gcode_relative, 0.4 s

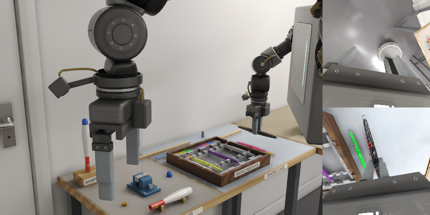R 186 -622 81, 0 0 -100, -59 -81 0, 16. L 435 411 337, 0 0 -100, 0 -100 0, 110. Camera 265 880 571, 21 -94 -26, -98 -22 0

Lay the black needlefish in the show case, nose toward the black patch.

T1 G91 G1 X61.3 Y78.4 Z3.3 A-0.1 B-0.2 C-0.1 S0.5
